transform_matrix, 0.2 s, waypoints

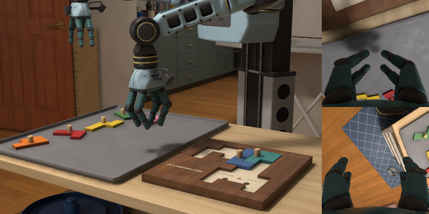R 520 -218 1028, 1 -1 -100, 0 100 -1, 112, tips 19 -66 131, 19 66 131, -19 66 131, -19 -66 131. L 531 378 881, -3 2 -100, 97 26 -2, 23, tips 19 20 131, 19 -20 131, -19 -19 131, -19 19 131. Base. Camera 1002 1441 1188, -42 -88 -23, -90 43 -1
right matrix: -1.000 0.001 0.007 0.520 0.001 1.000 -0.009 -0.218 -0.007 -0.009 -1.000 1.028; gripper: 0.112; thumb: 0.019 -0.066 0.131; index: 0.019 0.066 0.131; middle: -0.019 0.066 0.131; ring: -0.019 -0.066 0.131
left matrix: -0.256 0.966 -0.031 0.531 0.966 0.257 0.021 0.378 0.028 -0.025 -0.999 0.881; gripper: 0.023; thumb: 0.019 0.020 0.131; index: 0.019 -0.020 0.131; middle: -0.019 -0.019 0.131; ring: -0.019 0.019 0.131
base: 0.000 0.000 0.000

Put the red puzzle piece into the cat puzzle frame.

right matrix: -1.000 0.000 0.008 0.520 0.000 1.000 -0.011 -0.216 -0.008 -0.011 -1.000 1.028
left matrix: -0.257 0.966 -0.030 0.530 0.966 0.258 0.021 0.380 0.028 -0.024 -0.999 0.881; index: 0.019 -0.019 0.131; middle: -0.019 -0.020 0.131; ring: -0.019 0.020 0.131
base: 0.022 -0.041 -0.094
